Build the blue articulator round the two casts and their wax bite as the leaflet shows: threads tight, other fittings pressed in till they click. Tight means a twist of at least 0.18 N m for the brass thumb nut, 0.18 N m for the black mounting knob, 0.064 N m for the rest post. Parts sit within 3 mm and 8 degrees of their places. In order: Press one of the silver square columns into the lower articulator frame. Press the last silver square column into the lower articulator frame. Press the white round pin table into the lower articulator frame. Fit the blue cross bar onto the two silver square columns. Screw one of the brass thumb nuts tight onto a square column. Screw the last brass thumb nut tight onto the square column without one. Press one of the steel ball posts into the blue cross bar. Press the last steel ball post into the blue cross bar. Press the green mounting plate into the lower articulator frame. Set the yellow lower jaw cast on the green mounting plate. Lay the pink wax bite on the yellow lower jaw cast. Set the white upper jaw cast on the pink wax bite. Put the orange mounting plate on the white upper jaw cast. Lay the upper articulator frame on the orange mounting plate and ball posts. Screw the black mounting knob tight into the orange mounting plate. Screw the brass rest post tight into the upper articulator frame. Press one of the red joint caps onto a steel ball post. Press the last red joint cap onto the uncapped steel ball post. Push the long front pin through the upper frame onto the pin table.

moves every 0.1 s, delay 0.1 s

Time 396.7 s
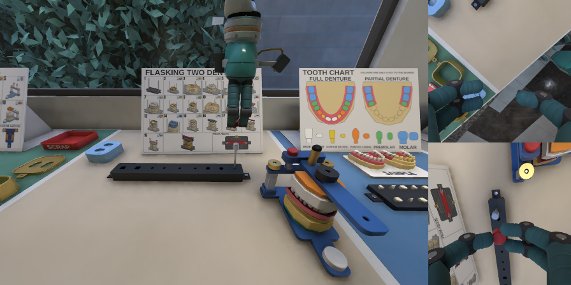C528 R515521320500600501513501401010t500484629i512509631m488513632e578464283 L406506282500600500567500425039t500528629i512472630m488472630e360445223 E500528

R557494481499468500500
R558502481499468499500t500513493
R555505482499469499500
R547512484499472499500
R536519488499477500500
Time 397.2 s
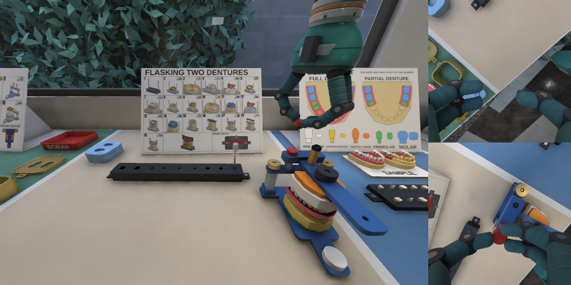C528 R541523311500600500560500420010t500484629i512509631m488513632e604463270 L406505282500600500567500425039t500529629i512472630m488472630e360445223 E500528

R520523494499485500500
R507522498500492499500t500511494i500491494m500487492
R501513500t500509495i500492495m500488493
R499504500500499500500
hold
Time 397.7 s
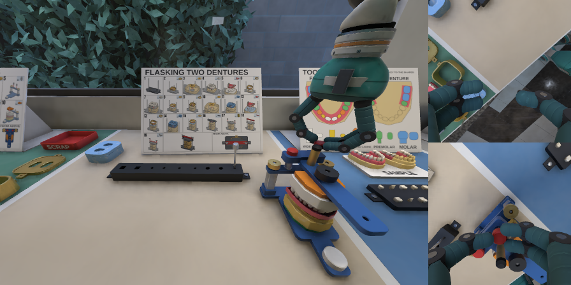C528 R546531309500600500572500430010t500484629i512509631m488513632e608466267 L406505282500600500567500425039t500528629i512472630m488472630e360445223 E500528

hold
hold
R500502500
R499504500499500500500
R499506500
R499506500499500501500
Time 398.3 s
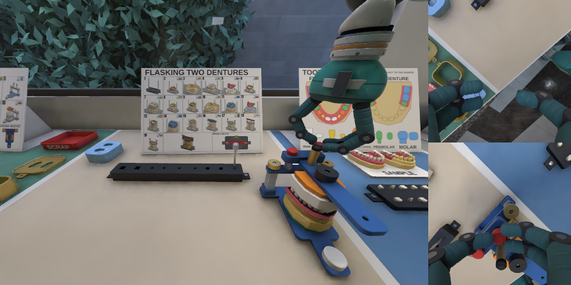C528 R546533309500600499572499430010t500484629i512509631m488513632e608467267 L406505282500600500567500425039t500528629i512472630m488472630e360445223 E500528

R500505500
R500504500
R500505500
R500506499
R500505500
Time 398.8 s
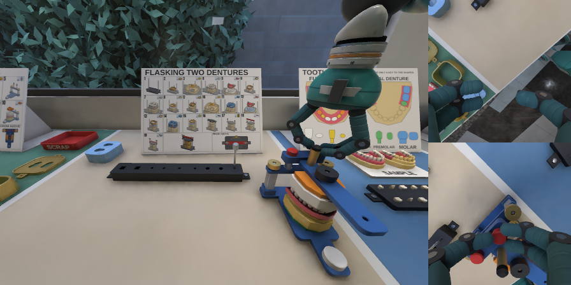C528 R546535310499600499572500430010t500484629i512509631m488513632e608469267 L406505282500600500567500425039t500528629i512472630m488472630e360445223 E500528

R500506500t500510495m500487492
R500506500t500512494i500491495m500486491
Rt500513493i500490494m500485490
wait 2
R500500501
hold
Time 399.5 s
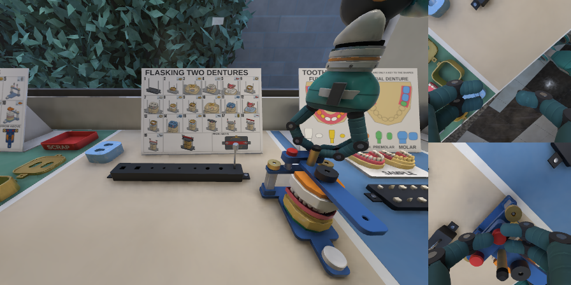C528 R546536310499600499572500430010t500484629i512509631m488513631e608469267 L406506282500600500567500425039t500528629i512472630m488472630e360445224 E500528

hold
hold
R500500500
hold
hold
hold
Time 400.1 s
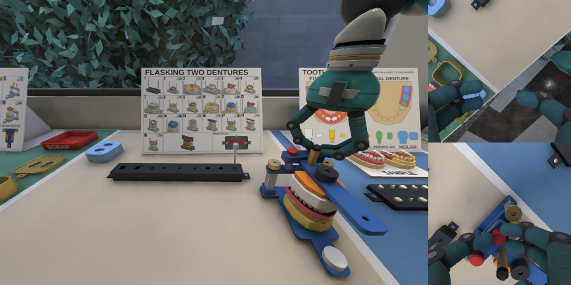C528 R546535310499600499572500430011t500483629i512510631m488514631e608469267 L406505282500600500567500425039t500528629i512472630m488472630e360445223 E500528

Rt500512494i500491495m500486491
Rt500505497i500496498m500493496
Rt500499500i500501500m500501500
Rt500498500i500502500m500502500
Rt500497500i500503500m500503500
Rt500496500i500505500m500505500
Rt500492501i500512500m500508500
Rt500496500
Rm500504499
hold
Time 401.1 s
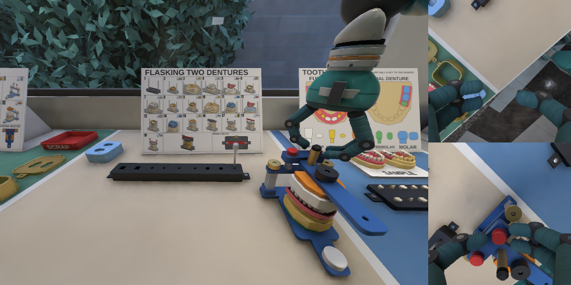C528 R546535310499600499572500430028t500477629i512521631m488522631e608469267 L406505282500600500567500425039t500528629i512472630m488472630e360445223 E500528

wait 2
Rt500502500i500498499m500498500
R499493500t500503500m500499500
R496483501t500501500i500499500
R483477506t500501500i500499500m500499500
R465478514t500503499i500497499m500497499
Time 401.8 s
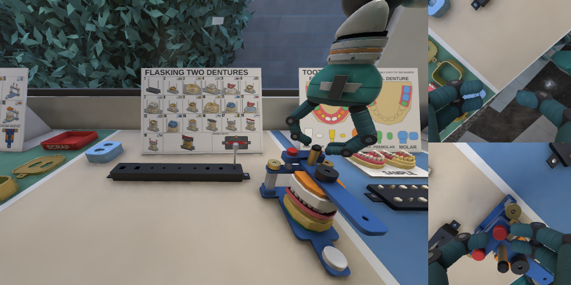C528 R543529311499600499571500430025t500479629i512521631m488521630e605466269 L406505282500600500567500425039t500528629i512472630m488472630e360445223 E500528

R451485520t500504498i500496498m500496498
R445493522501500499500t500499500i500500501m500500501
R446501521i500501501m500501501
R449507520m500502501
R460514516t500499501i500501500
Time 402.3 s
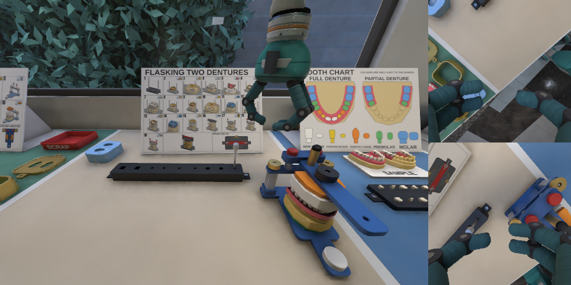C528 R518526320500600499572499430023t500479629i512519631m488519630e580468283 L406505282500600500567500425039t500528629i512472630m488472630e360445223 E500528

R473520511501500500500
R487517506
R496507502
hold
R500500500
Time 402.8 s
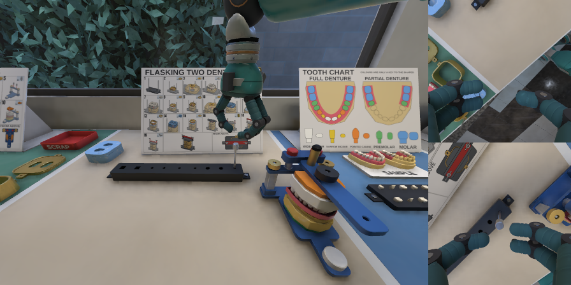C528 R508533325500600499571499430024t500479630i512520631m488520631e571471285 L406505282500600500567500425039t500528629i512472630m488472630e360445223 E500528

hold
R500508501
R500519501501500500500
R500523501
R500519500
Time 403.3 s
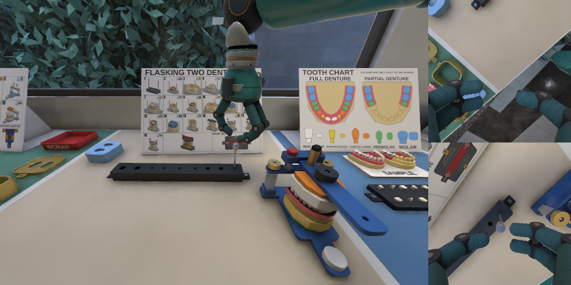C528 R508538325500600500571500430024t500479630i512520631m488520631e571474285 L406506282500600500567500425039t500528629i512472630m488472630e360445223 E500528

R500511500
hold
hold
Rt500502500i500498500m500498500
Rt500506500i500495500m500495500
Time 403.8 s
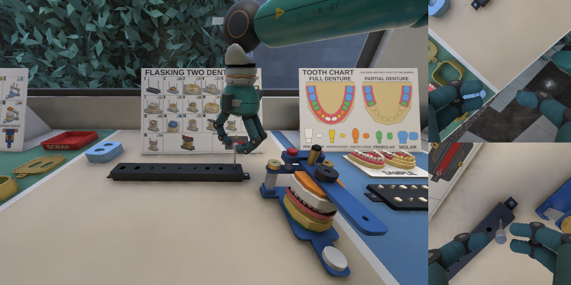C528 R508542325500600500571500430022t500480630i512519631m488519630e571476285 L406505282500600500567500425039t500528629i512472630m488472630e360445223 E500528

hold
Ri500495500m500495500
Rt500503500i500495500m500495500
Ri500495500m500495500
Rt500503500i500495500m500495500
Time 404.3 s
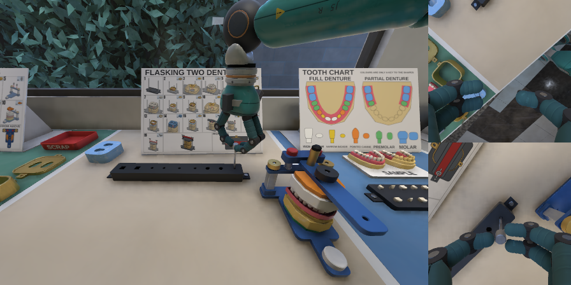C528 R508542325500600500571500430010t500486630i512512631m488512631e571476285 L406505282500600500567500425039t500528629i512472630m488472630e360445223 E500528

Rt500504500i500495500m500495500
Rt500504500i500495500m500495500
Rt500500499i500499499m500499499
Rt500502497i500498498m500498498
Rt500505496i500497497m500496497
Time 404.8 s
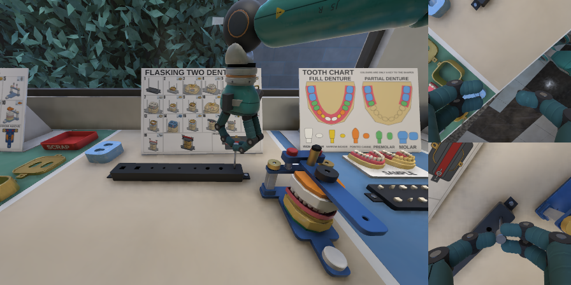C528 R508542325500600500571500430005t500487630i512509631m488509631e571476285 L406505282500600500567500425039t500528629i512472630m488472630e360445223 E500528

Rt500506496i500496497
Rt500506497i500495498m500495498
hold
Rt500505498
Rt500503498i500498499m500497498
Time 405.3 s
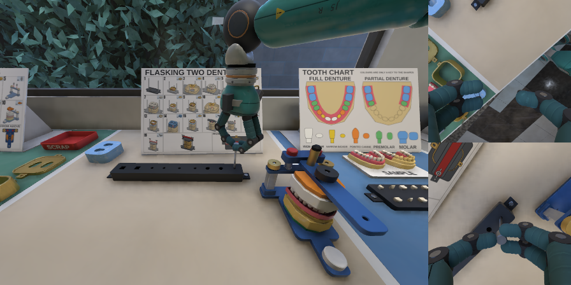C528 R508542325500600500571500430003t500488629i512508630m488508630e571476285 L406505282500600500567500425039t500528629i512472630m488472630e360445223 E500528

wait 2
R500490500
R500477500
R500463501
R499454500
R501445498
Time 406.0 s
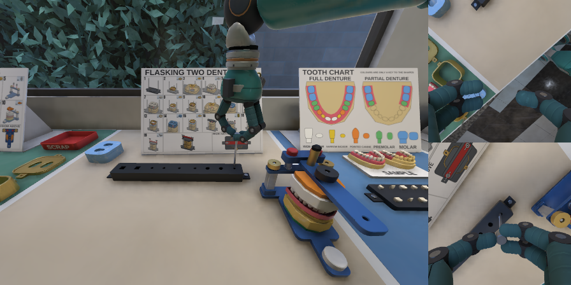C528 R508530325500600500571500430003t500488629i512508630m488509630e572468285 L406505282500600500567500425039t500528629i512472630m488472630e360445223 E500528

R504442493
R511448481
R519458469499500501500
R527473458
R531487451t500505498i500496499m500495498
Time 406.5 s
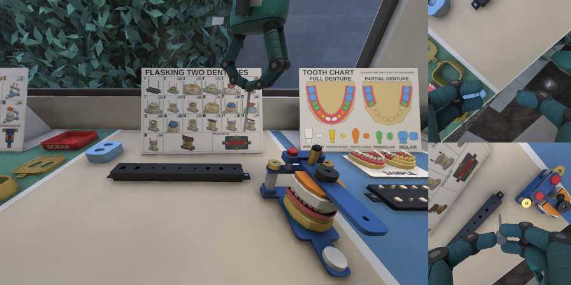C528 R514504315499600501572501430003t500488629i512508630m488508630e584455281 L406506282500600500567500425039t500528629i512472630m488472630e360445223 E500528

R533496448i500496498
R533500447
R532503447t500506498i500495498m500494497e541494472
R531506450
R527513457
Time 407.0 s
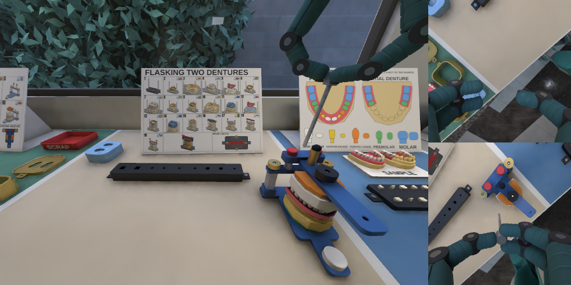C528 R534503285500600502572501430002t500489629i512508630m488508630e606453266 L406505282500600500567500425039t500528629i512472630m488472630e360445223 E500528

R520520467
R512523482
R505522493t500504498i500496498m500495497
R501514498t500503498i500497498
R499505499499500500500
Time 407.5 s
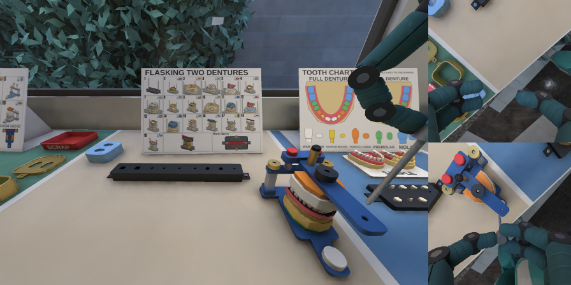C528 R539513276500600501571501430002t500489629i512508630m488508631e613457261 L406506282500600500567500425039t500528629i512472630m488472630e360445223 E500528

hold
hold
hold
R501502501
R502503501500500499500
R502503501
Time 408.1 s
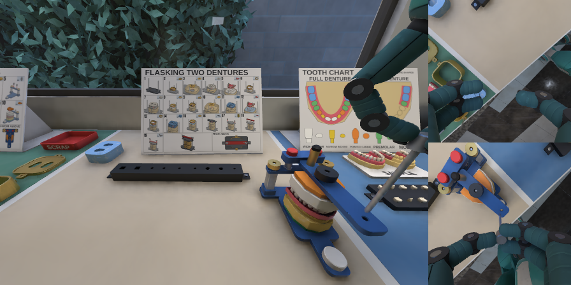C528 R540514276500600500571500430002t500489629i512507630m488508630e613457261 L406506282500600500567500425039t500528629i512472630m488472630e360445223 E500528

R502504501500500499500
R502504501499500498500
R502504500
R501504500
R501505500
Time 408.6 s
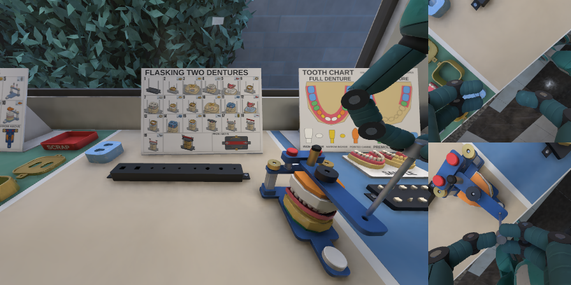C528 R541516276503600499571498430002t500489629i512507630m488508630e613458261 L406506282500600500567500425039t500528629i512472630m488472630e360445223 E500528

R500505500
R500505500
R500505500
R500505500
R500504500
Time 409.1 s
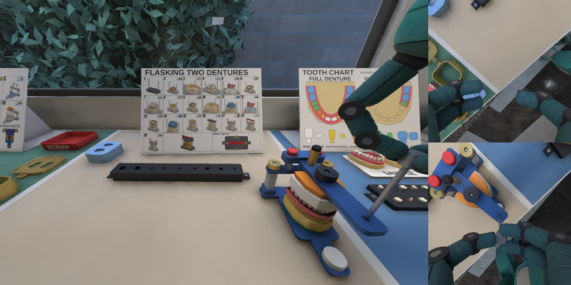C528 R541518276502600499571498430002t500488629i512507630m488508630e613460262 L406506282500600500567500425039t500528629i512472630m488472630e360445223 E500528

hold
R500500500
hold
R500501500
R500508500
R500515500
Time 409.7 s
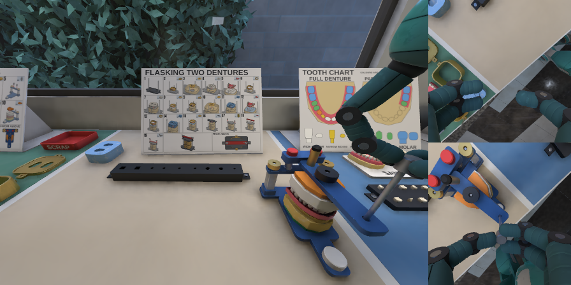C528 R541520276502600499571498430002t500488629i512507630m488508630e613461262 L406506282500600500567500425039t500528629i512472630m488472630e360445223 E500528

R500519500
R500519500501500500500
R500520499
R500520500
R500520500
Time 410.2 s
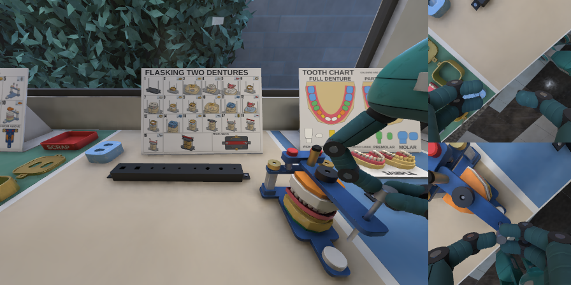C528 R541531276502600500571498430002t500488629i512507630m488508630e613468262 L406506282500600500567500425039t500528629i512472630m488472630e360445223 E500528

R500518500e499507502
R500513500e499504502
R500507500e499503501
R500503500
R500504500
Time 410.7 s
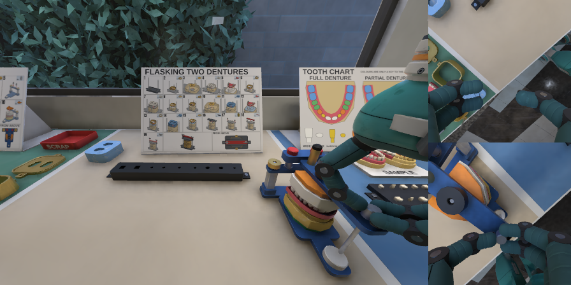C528 R541537276502600500571498430002t500488629i512507630m488508630e613470263 L406505282500600500567500425039t500528629i512472630m488472630e360445223 E500528

R500505500
R500504500
Rt500504499
Ri500496499m500495498
R501503500t500505498
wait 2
R500503500i500496498
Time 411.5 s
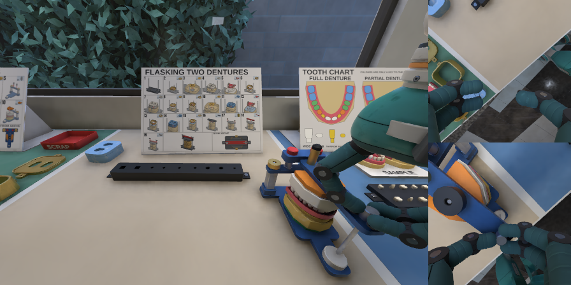C528 R540538276502600500571499430002t500489629i512507630m488508630e613470263 L406505282500600500567500425039t500528629i512472630m488472630e360445223 E500528

R499502500500500499500
R498502500
hold
R499502500
hold
hold
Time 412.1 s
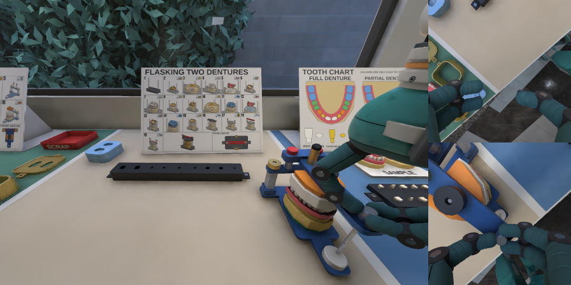C528 R540538276503600500571498430001t500489629i512507630m488508630e612471263 L406505282500600500567500425039t500528629i512472630m488472630e360445223 E500528

R500500500
hold
hold
hold
R500500500
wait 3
Rm500495497
Rt500502499i500498499m500497499
Rt500499500i500501500m500501500
Rt500498500i500502500m500502500
Rt500497500i500503500m500503500
Rt500496500i500504500m500504500
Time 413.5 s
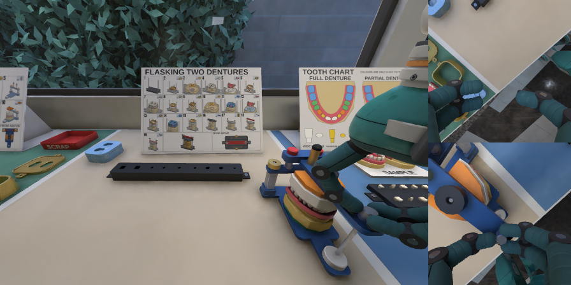C528 R540537276503600500571498430005t500487629i512509630m488509630e612470263 L406505282500600500567500425039t500528629i512472630m488472630e360445223 E500528

Rt500492500i500511500m500510500
Rt500495500i500512500m500511500
Rt500497500i500508500m500507500
Ri500502500
Rm500500501
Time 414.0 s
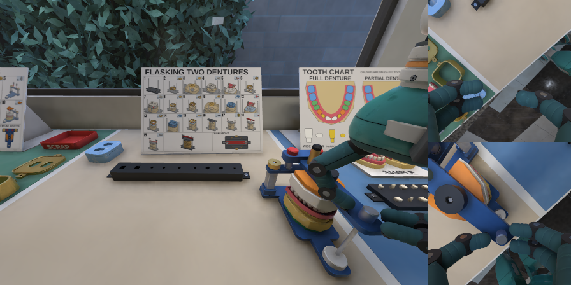C528 R540537276503600500571498430023t500480629i512520630m488520630e612471263 L406505282500600500567500425039t500528629i512472630m488472630e360445223 E500528

R500493500
R500482500
R500468501500504500500
R501455501500509501500
R508449502500513501500
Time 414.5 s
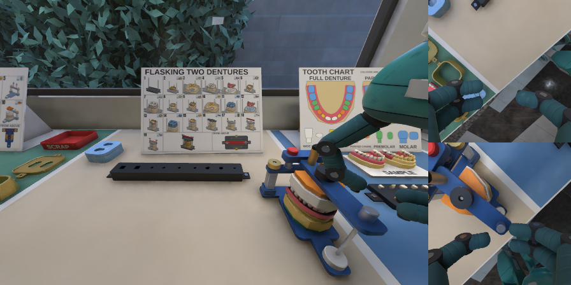C528 R540524276502600500567499426022t500480629i512519630m488520631e613463262 L406505282500600500567500425039t500528629i512472630m488472630e360445223 E500528

R518449503499514501500i500500501
R532458504499515501500
R546472506500515501500
R555485507500515500500
R558495507500514500500
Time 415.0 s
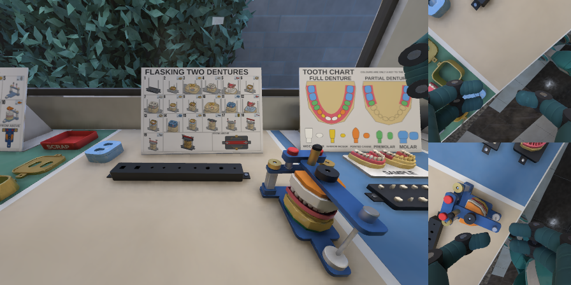C528 R560505279501600500544499410022t500480629i512519631m488519631e625451243 L406505282500600500567500425039t500528629i512472630m488472630e360445223 E500528

R554499507500513500500
R548500505500512500500
R540500504500510500500
R532501504500508500500
R520501503500505499500
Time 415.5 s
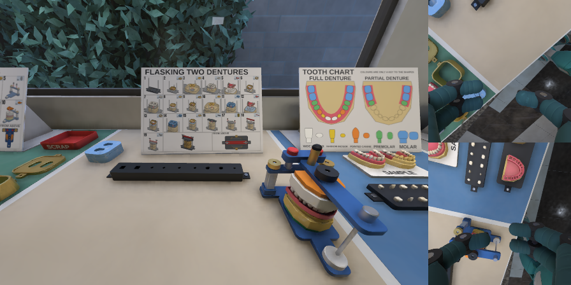C528 R583505282499600499525500403022t500480629i512519631m488519631e631446224 L406505282500600500567500425039t500528629i512472630m488472630e360445223 E500528

hold
hold
hold
hold
hold
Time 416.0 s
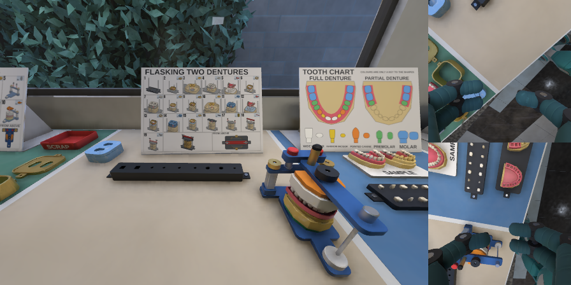C528 R585505282500600499523499403022t500480629i512519631m488519631e631446223 L406505282500600500567500425039t500528629i512472630m488472630e360445223 E500528

hold
hold
hold
hold
hold
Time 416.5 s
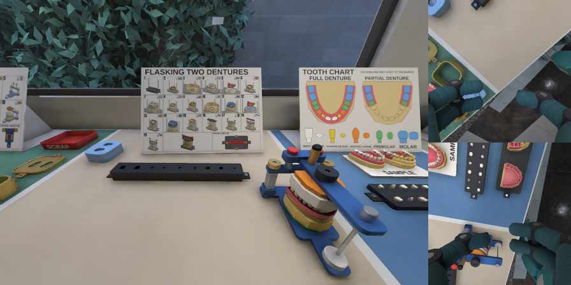C528 R585505282500600499523499403022t500480629i512519631m488519631e631446223 L406505282500600500567500425039t500528629i512472630m488472630e360445223 E500528

hold
hold
hold
hold
hold
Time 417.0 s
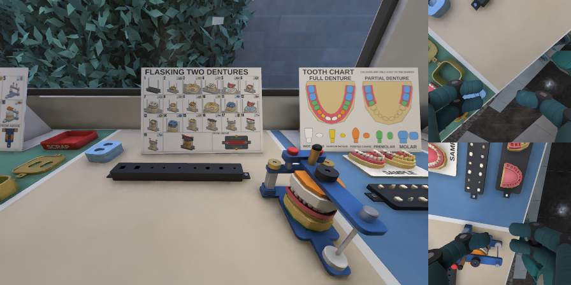C528 R585505282500600499523499403022t500480629i512519631m488519631e631446223 L406505282500600500567500425039t500528629i512472630m488472630e360445223 E500528

done
